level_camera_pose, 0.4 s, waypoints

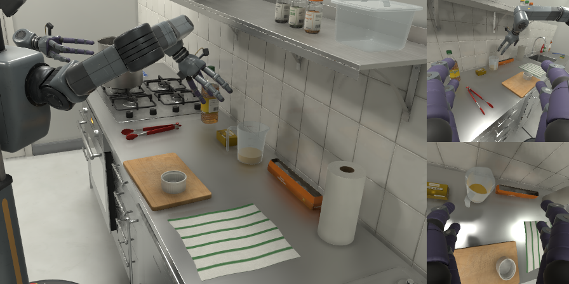R 24 539 1584, 66 75 -4, 37 -37 -85, 151, tips 22 -87 176, 22 87 176, -22 87 176, -22 -87 176. L -544 457 1859, 95 7 -30, -30 -5 -95, 151, tips 22 88 176, 22 -88 176, -22 -88 176, -22 88 176. Camera 837, 1 42 91, 100 -3 0
R506635646566575496537463415151t500500500i500500500m500500500r500500500 L364614715595507470470495405151t500500500i500500500m500500500r500500500

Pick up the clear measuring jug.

R515662664577564498504492400151
